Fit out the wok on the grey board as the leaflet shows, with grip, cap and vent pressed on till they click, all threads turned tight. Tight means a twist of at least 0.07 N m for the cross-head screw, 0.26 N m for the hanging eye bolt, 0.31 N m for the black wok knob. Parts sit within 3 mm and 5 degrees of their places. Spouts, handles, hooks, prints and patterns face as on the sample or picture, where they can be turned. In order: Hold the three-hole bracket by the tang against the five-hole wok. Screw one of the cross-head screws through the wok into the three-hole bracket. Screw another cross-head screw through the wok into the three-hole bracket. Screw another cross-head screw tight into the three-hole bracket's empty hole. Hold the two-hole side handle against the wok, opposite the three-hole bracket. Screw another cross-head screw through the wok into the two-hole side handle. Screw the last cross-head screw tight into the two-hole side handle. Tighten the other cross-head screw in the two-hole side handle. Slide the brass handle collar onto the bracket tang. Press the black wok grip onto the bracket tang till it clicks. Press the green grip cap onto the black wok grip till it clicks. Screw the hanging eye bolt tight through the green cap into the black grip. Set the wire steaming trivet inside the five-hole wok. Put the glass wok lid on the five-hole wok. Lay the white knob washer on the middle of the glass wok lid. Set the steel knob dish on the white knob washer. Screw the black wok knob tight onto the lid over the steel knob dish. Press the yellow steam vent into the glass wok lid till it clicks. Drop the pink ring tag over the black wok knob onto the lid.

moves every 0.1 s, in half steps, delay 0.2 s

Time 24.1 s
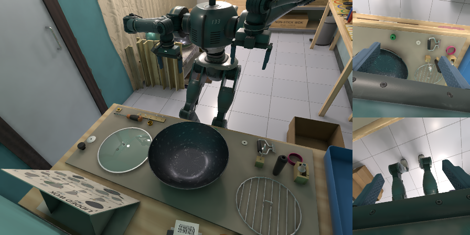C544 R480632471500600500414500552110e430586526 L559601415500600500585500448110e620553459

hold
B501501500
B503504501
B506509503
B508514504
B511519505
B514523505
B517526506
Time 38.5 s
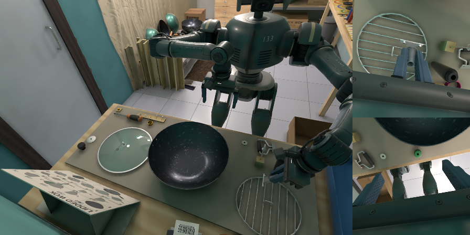C544 R530632395500600500409500541110e474586443 L561657325461590519542499591014e635608370

L463508540521500547500
L469510543521500547500
L473510543521500545500
L467514544519500541500
L463518542516500534500
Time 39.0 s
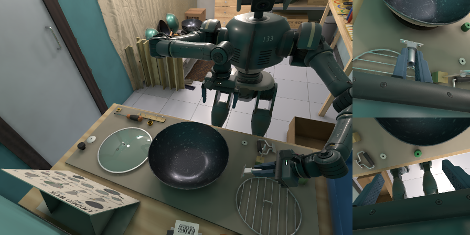C544 R530632395500600500409500541110e473586443 L551658335428560534542500591014e640622372

L464520530510500519500
L472518517
L483508508
hold
hold
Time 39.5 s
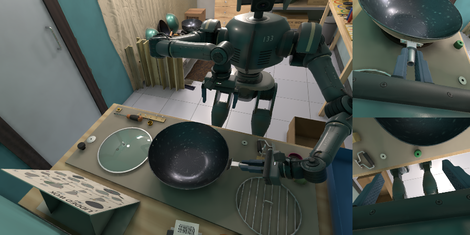C544 R530632395500600500409500541110e473586443 L543663342417541538542499591014e640634376

L500502500
L498504502498500502500
L494504503498498502500
L494504503
L496504502
L494504501500498502500
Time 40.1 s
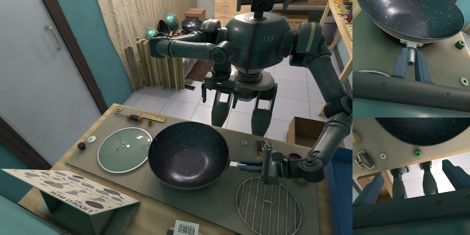C544 R530632395500600500409500541110e473586443 L542663343417541537541500591014e640634376

L496500504
L498498504
L498498502
L496498500
L496498502
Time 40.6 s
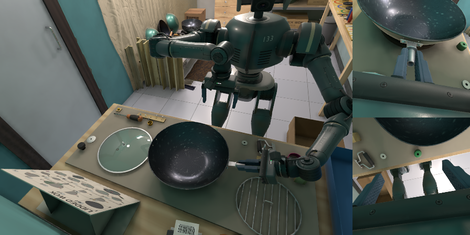C544 R530632395500600500409500541110e474586443 L541664343416541536540501592014e640635376

L498498502
L498498502
hold
hold
hold
R480508512500516500460
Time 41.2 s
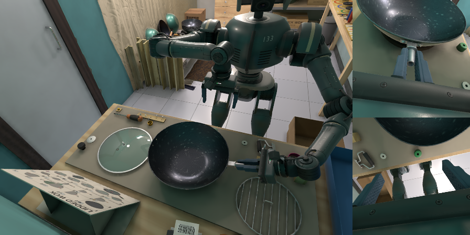C544 R530632395500600500409500541110e474586443 L540663344416541536540501592014e640635376

R457516523500534500460
R432526534500550500460
R418532543500564500460
R408534550500572500460
R405536553500574500460
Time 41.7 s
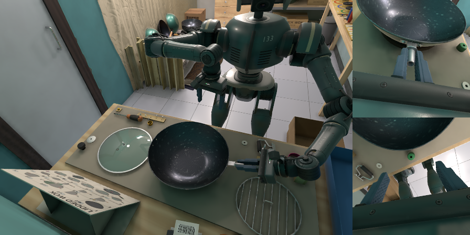C544 R520636400500600500424500564083e468588450 L540663344416541536540501592014e640635376

R403536553500574500460
R403536551500574500460e466518599
R405538551500574500468
R405536551502576500500
R403536551502574500500
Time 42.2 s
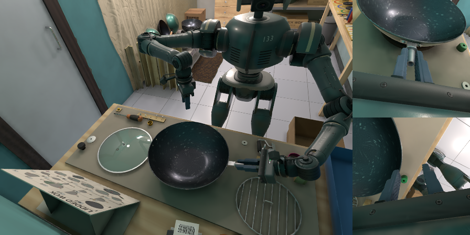C544 R494645414500600499482501598037e455594475 L540663344416541536540501592014e640635376

R403536551500574500500
R405536551500574500500
R403536551500576502500
R403538551500576502500
R403536551500574500500
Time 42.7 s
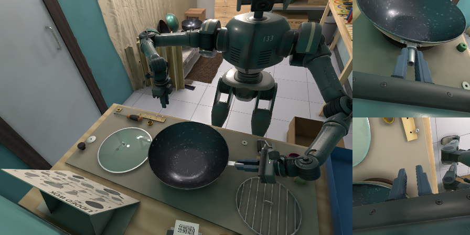C544 R469655428501600500549500587019e453600499 L540663344416541536540501592014e640635376

R405536551500574500500
R405536551500574500500
R405538551500574500500
R408538550502570500500
R429548538502554500500
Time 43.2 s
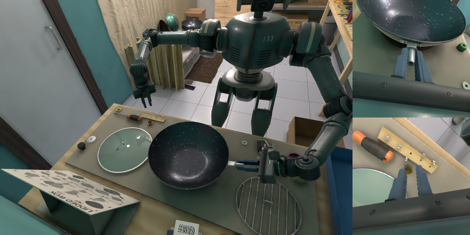C544 R443665442500600500594500535019e455604515 L540663344416541536540501592014e640635376

R455556523500534502500
R479548510500516502500
R494534501
R500518498
hold
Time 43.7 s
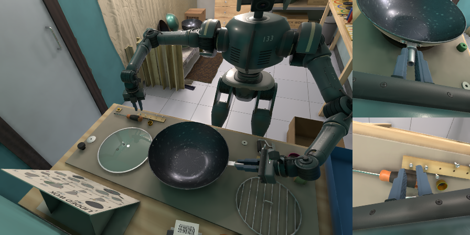C544 R429677449500600500600500499019e456605517 L540663344416541536540501592014e640635376

hold
hold
R500504500500524500500
R500508500498546500500
R500512498498556500500
R500514498500552500500
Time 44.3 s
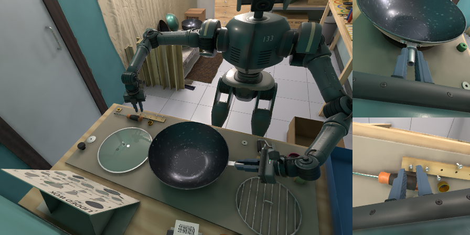C544 R429679449500600500600500494019e456605516 L540663344416541536540501592014e640635376

R500516498500534500500
R500516500
R500512502
R500510500
R500506500
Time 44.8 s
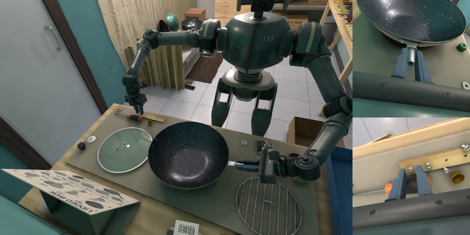C544 R429683448500600499591500459019e455606516 L540663344416541536540501592014e640635376

hold
hold
R500500500500500500496
hold
hold
R500500500500500500496
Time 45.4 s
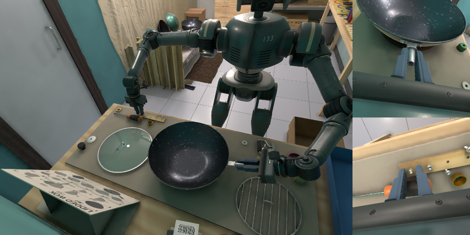C544 R429684449500600499591500459019e455606515 L540663344416541536540501592014e640635376

hold
R500500500500500500497
hold
R500500500500500500497
hold
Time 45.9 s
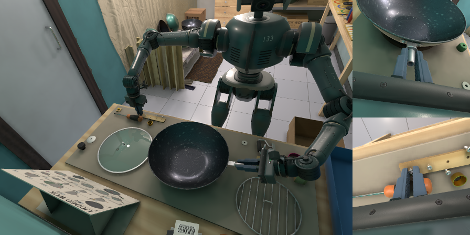C544 R429684448500600499591500459008e455606515 L540663344416541536540501592014e640635376

hold
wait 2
R500486500
R502470498500498498500
R516446486497490494500
R530428469493482487500
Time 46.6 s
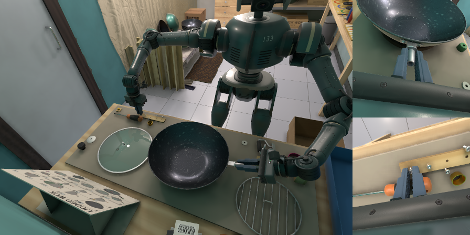C544 R429683448500600499591500459007e455606516 L540663344416541536540501592014e640635376

R546416451490472483500
R558416438484464478500
R569430426481462476500
R576448416481462476500
R583466411479462475500
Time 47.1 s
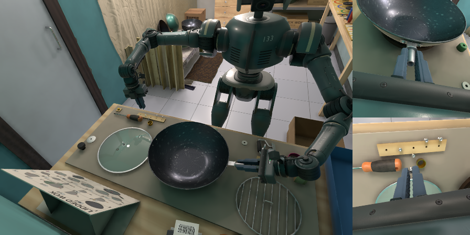C544 R440663437515598492597483482007e455604514 L540663344416541536540501592014e640635376

R585478407479462477500
R587490408476464479500e492502435
R588496406474466479500e496502431
R583496407472468481500
R585496407472470483500
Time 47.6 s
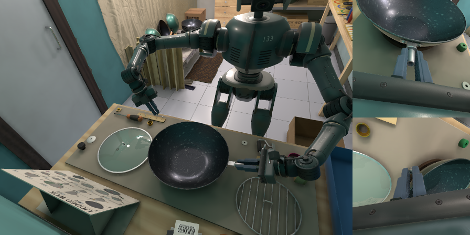C544 R463656413540590483591464521007e452605499 L540663344416541536540501592014e640635376

R585496407470470482500
R586494405468472482500
R583496407466474484500
R583498407463474486500
R583502407463476486500
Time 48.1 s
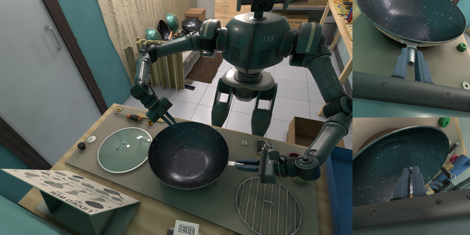C544 R486655388560576474574460555007e454609479 L540663344416541536540501592014e640635376

R583508409462476483500
R581520411461478485500
R576534416461480487500
R571544430469484490500e554546436
R561546445477490491500
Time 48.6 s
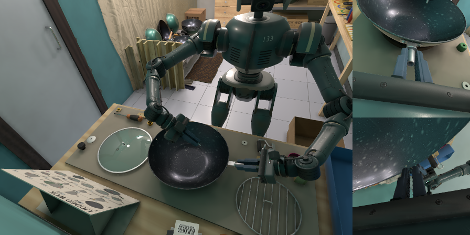C544 R508658364576556467554475581007e463620459 L540663344416541536540501592014e640635376

R542538465
R526528483496500500500
R511512495
R504504500
R500500500500500500500
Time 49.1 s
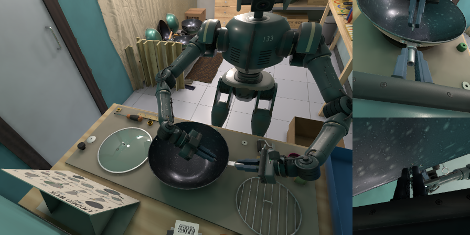C544 R520667353581547465547485587007e474630447 L540663344416541536540501592014e640635376

hold
hold
R502500500481488510500
R502500500459476519500
R504500498445466526500
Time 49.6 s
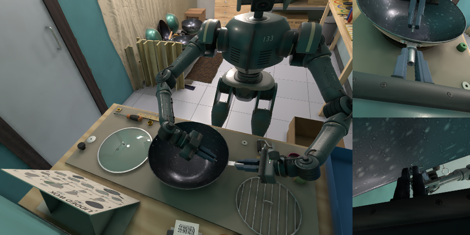C544 R520667353581547465546486588007e474630447 L540663344416541536540501592014e640635376

R506500499436460529500
R506500499434458530500
R504500498434458530500
R504500496434458530500
R506500497434458530500
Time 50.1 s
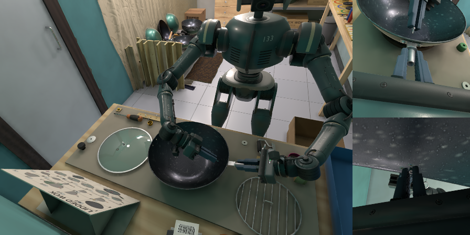C544 R522667353581549466511544589007e476632446 L540663344416541536540501592014e640635376

R506498497432458528500
R506500499434458529500
R506502499445464526500
R510504497457472519500
R511504495475484511500
